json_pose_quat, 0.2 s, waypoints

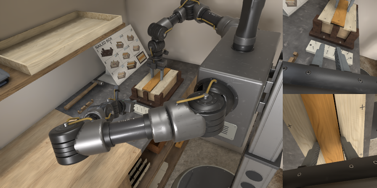R 508 -207 899, 0 4 -100, -100 -4 0, 52. L 499 72 914, 14 -86 -49, -99 -17 0, 26. Base. Camera -35 672 1589, 48 -62 -62, -83 -55 -9
{"right": {"position": [0.508, -0.207, 0.899], "rotation": [0.014, -0.720, 0.694, 0.012], "gripper": 0.052}, "left": {"position": [0.499, 0.072, 0.914], "rotation": [0.328, 0.659, -0.556, 0.386], "gripper": 0.026}, "base": [0.000, 0.000, 0.000]}

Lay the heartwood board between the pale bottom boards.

{"right": {"position": [0.508, -0.208, 0.898], "rotation": [0.005, -0.720, 0.694, 0.004], "gripper": 0.043}, "left": {"rotation": [0.329, 0.661, -0.553, 0.385]}, "base": [0.000, 0.000, 0.001]}
